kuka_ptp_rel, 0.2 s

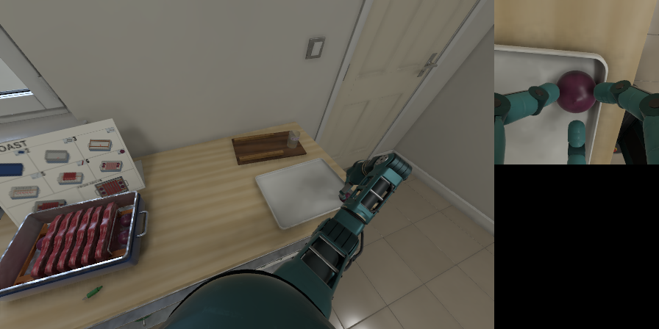R joints 48 50 66 26 -86 142, 507 -407 43, 0 -1 -100, -100 8 0, 40, tips 0 -28 153, 24 14 153, -25 14 152. Torso joints 545. Base. Head 0 47. Camera 109 0 639, 68 0 -73, 0 -100 0

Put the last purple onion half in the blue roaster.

PTP_REL {A1 -0.41, A2 -0.99, A3 0.53, A4 -0.18, A5 0.59, A6 0.12}
GRIP(40.1)
